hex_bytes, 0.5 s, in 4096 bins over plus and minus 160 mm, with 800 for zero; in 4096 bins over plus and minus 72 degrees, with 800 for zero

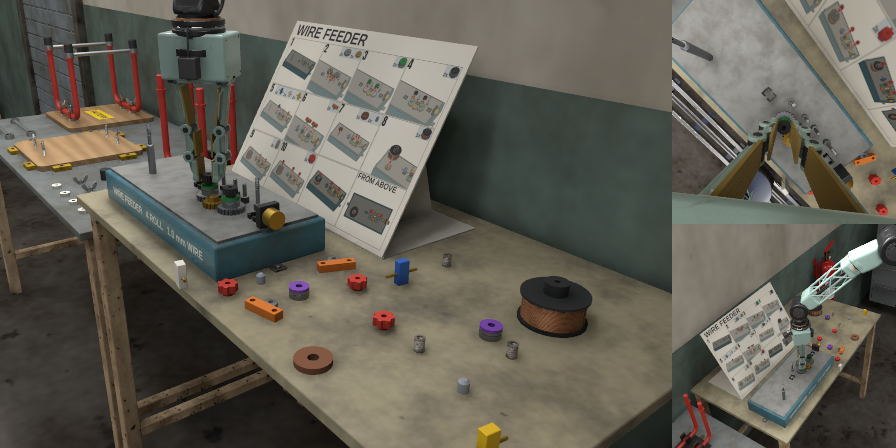R -231 358 1132, 0 100 0, 98 0 -20, 24. Base. Camera 1308, 0 38 92, 100 -1 0

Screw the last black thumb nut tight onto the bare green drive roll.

80B7FE8027FC8003A4CE3800800800
